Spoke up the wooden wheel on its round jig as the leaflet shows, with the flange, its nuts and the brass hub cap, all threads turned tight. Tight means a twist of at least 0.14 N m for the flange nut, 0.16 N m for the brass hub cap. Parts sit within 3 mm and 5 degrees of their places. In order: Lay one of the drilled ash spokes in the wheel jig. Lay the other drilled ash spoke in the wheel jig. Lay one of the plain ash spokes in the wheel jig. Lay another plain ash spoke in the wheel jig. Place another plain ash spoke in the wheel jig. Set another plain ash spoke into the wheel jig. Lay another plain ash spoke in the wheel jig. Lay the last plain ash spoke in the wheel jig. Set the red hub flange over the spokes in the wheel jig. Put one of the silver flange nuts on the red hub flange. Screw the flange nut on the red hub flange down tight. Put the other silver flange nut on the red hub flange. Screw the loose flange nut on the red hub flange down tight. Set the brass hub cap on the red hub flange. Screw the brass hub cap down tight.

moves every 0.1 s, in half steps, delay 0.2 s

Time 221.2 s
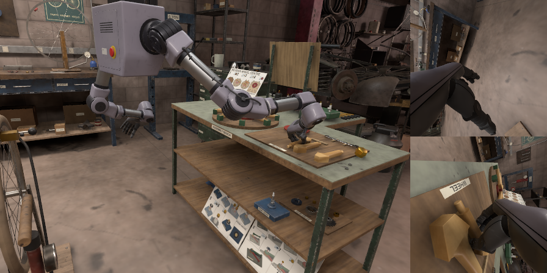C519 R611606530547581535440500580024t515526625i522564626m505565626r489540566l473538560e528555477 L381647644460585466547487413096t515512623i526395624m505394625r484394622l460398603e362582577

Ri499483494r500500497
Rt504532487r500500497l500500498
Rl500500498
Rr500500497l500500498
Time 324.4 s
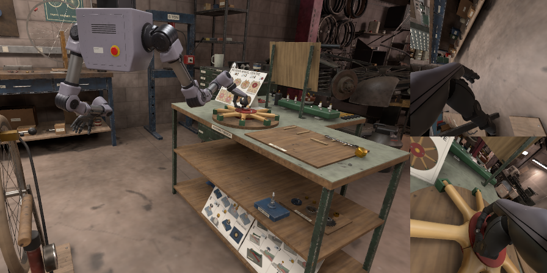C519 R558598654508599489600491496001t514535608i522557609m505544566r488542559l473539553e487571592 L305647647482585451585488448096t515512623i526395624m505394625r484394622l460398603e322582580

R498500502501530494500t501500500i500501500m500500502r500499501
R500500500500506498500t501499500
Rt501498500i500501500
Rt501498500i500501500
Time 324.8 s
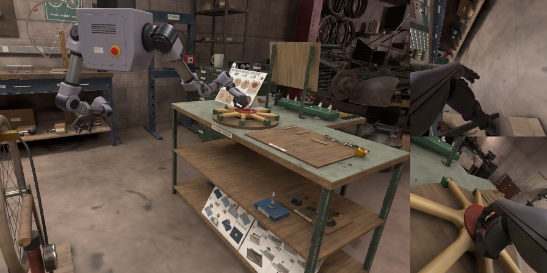C519 R558598654509599488582486444001t513535608i522557610m505545566r488542557l472539553e486563607 L305647647483585451585487448096t515512623i526395624m505394625r484394622l460398603e322582580

Rt500497500i500502500
Rt500497500i500502500
hold
Rt501498501
hold
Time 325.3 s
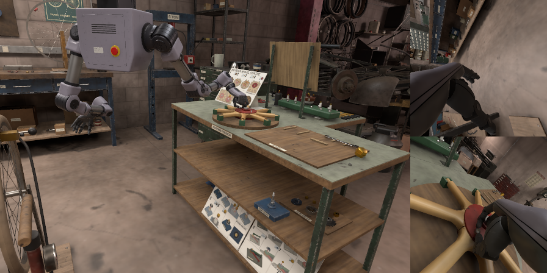C519 R558598654509599487582485444006t514532608i522560610m505545567r488541558l472540554e486563607 L305647647483585451585487448096t515512623i526395624m505394625r484394622l460398603e322582580

hold
R500502502497452506500
R502504502493404513500
R502504496492382515500t500501500i500501500m500499502r500500502l500499502
R502502498492378515500
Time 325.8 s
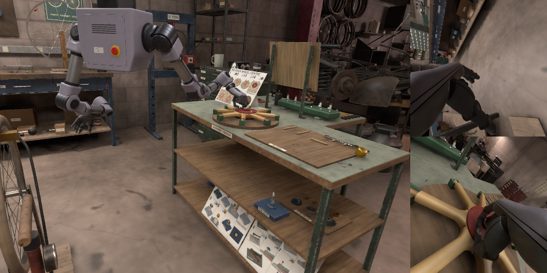C519 R558598655508599488592488463007t515530608i522560610m505545567r488541558l472540554e486565604 L305647648483585451585487448096t515512623i526395624m505394625r484394622l460398603e322582580

R502502502492378515500l500499501
R502500502492378515500
R502500502494376515500
R500502502494378515500
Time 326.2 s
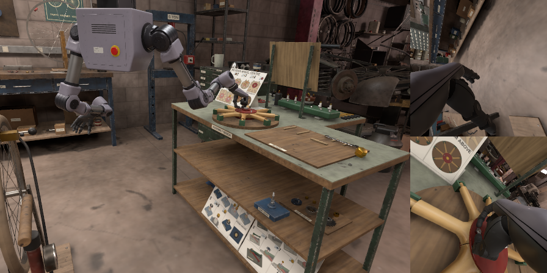C519 R558598654508599488589499546006t515531608i522561609m505544568r488541560l473539555e491573584 L305647647483585451585487448096t515512623i526395624m505394625r484394622l460398603e322582580

R500502502494378517500
R500502502494384517500
R500500500499426510500
Rt501502500i500499501m500500506r500499506l500499505
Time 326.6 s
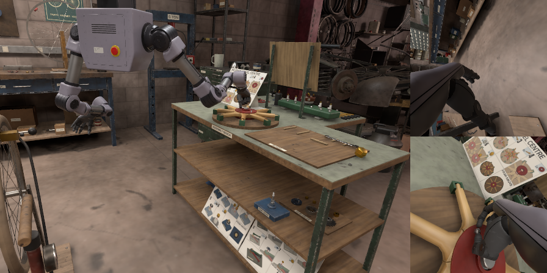C519 R559598655508599488523509597006t515531608i522561609m505544569r488541560l473538555e507565570 L305647647483585451585487448096t515512623i526395624m505394625r484394622l460398603e322582580

Rt501505500i500495500
R500502498500500502500r500499505
Rt500504500i499496500l500500501
Rt501501499i500498499
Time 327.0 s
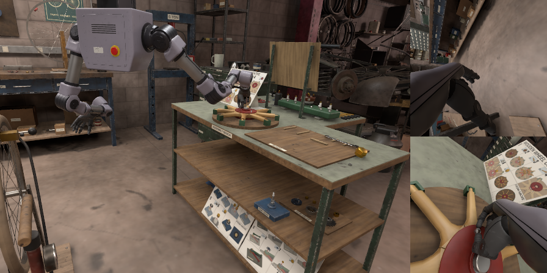C519 R559598655508599490500510600002t515534608i522558609m505543574r489540565l473537559e512561570 L305647647483585451585487448096t515512623i526395624m505394625r484394622l460398603e322582580

Rt501503498i500497498m500500498r500500498l500500498
R500502500500504498500t501504498i500495497m500500497r500500497l500500497
R500502498502532496500
R500502498503560494500m500500497r500500497l500500498
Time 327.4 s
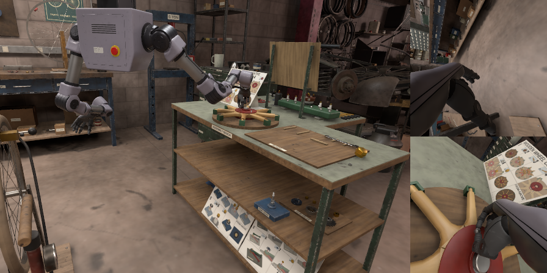C519 R559598655507599490500510600002t515534608i522558610m505544573r489540565l473537559e512561570 L305647647483585451585487448096t515512623i526395624m505394625r484394622l460398603e322582580

R500502496505576491500t501505498m500500497l500501498
R500502496505574491500t501504499m500500498
R500502498503550494500t500501499i500498499m500500501r500500501l500500501
Rt500499500i500501500m500500502
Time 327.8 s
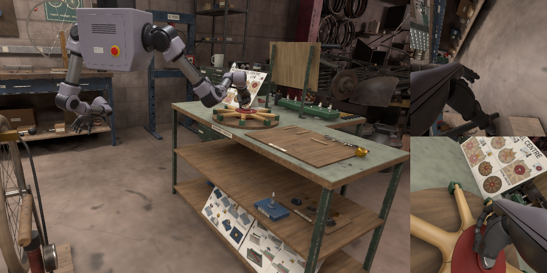C519 R559598655508599490540506591001t515535608i522558610m505544570r489540562l473538556e507565569 L305647647483585451585487448096t515512623i526395624m505394625r484394622l460398603e322582580

hold
Rt500499500i500502500
Rt500498500i500502500
Ri500502500
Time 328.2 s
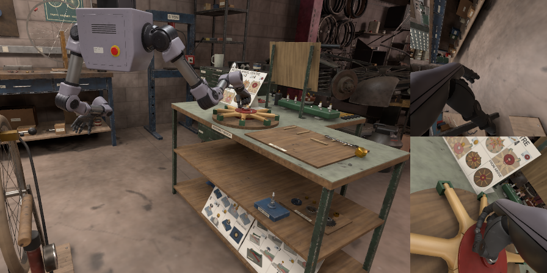C519 R559598654508599490554505584003t515533608i522559609m505544571r489540563l473538557e503568570 L305647647483585451585487448096t515512623i526395624m505394625r484394622l460398603e322582580

hold
Ri500502501
Ri500502501
hold
Ri500502501
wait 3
R500502500509492505500i500502501
R500502500515482510500
R500502498517480512500
R500502498513486511500t500501501i500499501m500500503r500500503l500500502
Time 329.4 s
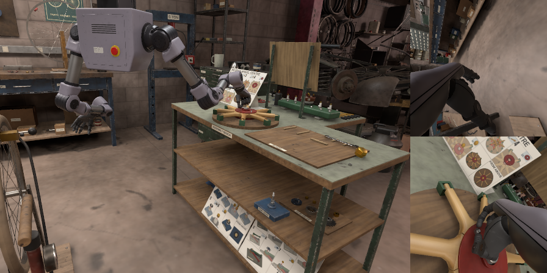C519 R559598655507599492552503585006t515532608i522561609m505544571r489540563l473538557e504568569 L305647647483585451585487448096t515512623i526395624m505394625r484394622l460398603e322582580

Rt500505501i499495500
R498502500502498502500l500500502
Rt500501500i499494499
Rt501498500i500499500
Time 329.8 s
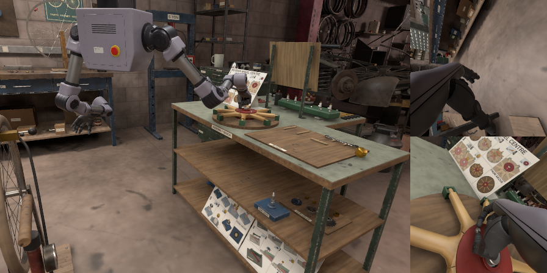C519 R559599655501600501543499590004t515533608i522561610m505544573r489540565l473538559e509565562 L305647647483585451585487448096t515512623i526395624m505394625r484394622l460398603e322582580

Rt502505497i500493496m500500499r500500499l500500499
Rt503514493i499487491m500500497r500500497l500500497
Rt503520490i499483488
Rt503518490m500500497r500500497
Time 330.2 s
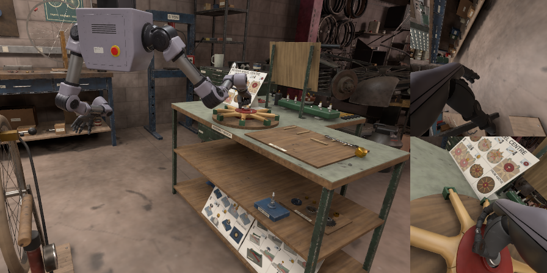C519 R559599655501600501543498590002t515533608i522557610m505544574r489540566l473538559e509565562 L305647647483585451585487448096t515512623i526395624m505394625r484394622l460398603e322582580

Rt503519490i499482488m500500497r500500497l500500498
R500500500m500500497l500500498
Rm500500497r500500497l500500498
Rm500500497r500501497l500500498
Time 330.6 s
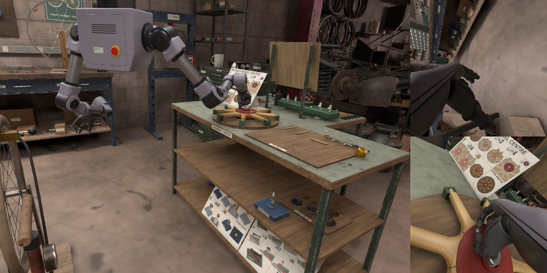C519 R558599655501600501543498590001t515535608i522557610m505544570r489540562l473538556e509565562 L305647647483585451585487448096t515512623i526395624m505394625r484394622l460398603e322582580

R500500500500502500500
R500500500500514500500m500500497r500501497l500501498
R500500500500528500500
R500500500500536500500
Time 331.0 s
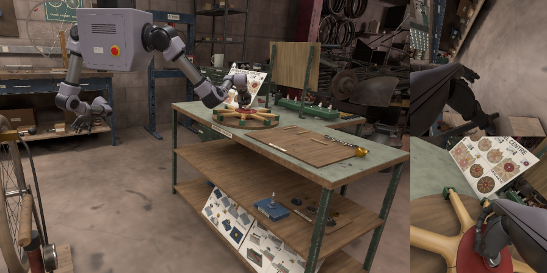C519 R558599655501600501543498590001t515535608i522557610m505544567r488541558l473538554e509565562 L305647647483585451585487448096t515512623i526395624m505394625r484394622l460398603e322582580

R500500500500538500500m500501498r500501499l500501499
R500500500500536500500
R500500500500532500500
R500500500500530500500l500501499
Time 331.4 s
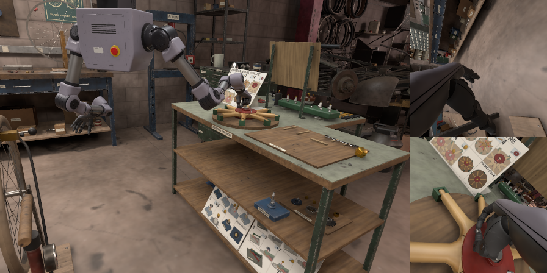C519 R558599655501600501562499578001t515535608i522557610m505544564r488542556l473539552e505568565 L305647647483585451585487448096t515512623i526395624m505394625r484394622l460398603e322582580

R500502500500528498500
R500500500500528498500
R500500500500528500500
R500502500500528500500
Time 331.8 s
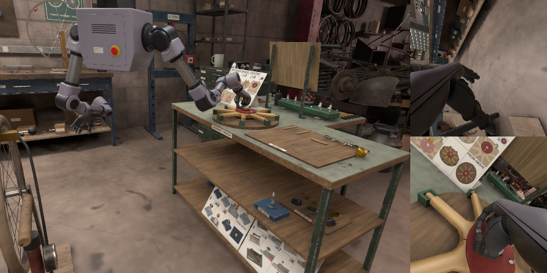C519 R558599655501600501578498562001t514535608i522557610m505545563r488542556l472540551e500571569 L305647647483585451585487448096t515512623i526395624m505394625r484394622l460398603e322582580

R500502498500528500500
R500500498500530500500
R500500500500530500500
R500502500498528500500
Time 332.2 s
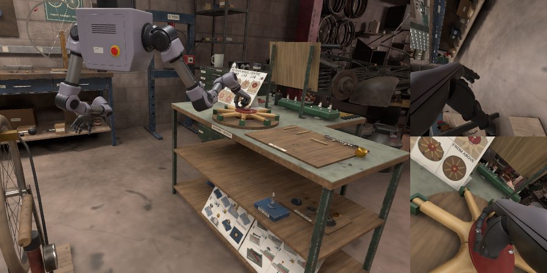C519 R558599655502600501589498545001t514535608i522557610m505545563r488542556l472540551e496572574 L305647647483585451585487448096t515512623i526395624m505394625r484394622l460398603e322582580

R500502498498530500500
R500502498500530500500
R500502498500530500500
R500502498500528500500
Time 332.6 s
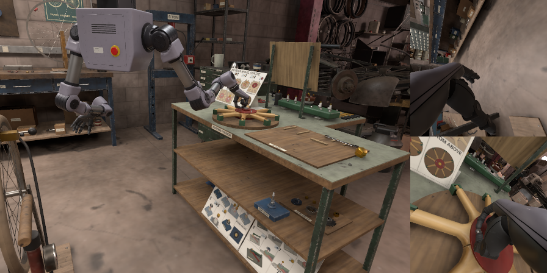C519 R558599655502600500597498526001t513535608i522557610m505545563r488542556l472540551e493573580 L305647647483585451585487448096t515512623i526395624m505394625r484394622l460398603e322582580

R500500498500530500500
R500500498500530500500
R500500496498528500500
R500502496498522500500t508519489i499481486
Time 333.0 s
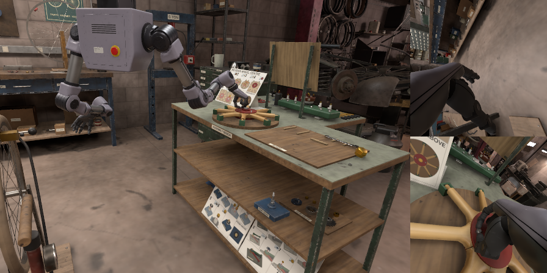C519 R558599655502600501600498505001t512535608i522557610m505545563r488542556l472540551e490572586 L305647647483585451585487448096t515512623i526395624m505394625r484394622l460398603e322582580

R500502498500514500500
R500502496500510500500
R500502496500510500500
R500502496500510500500
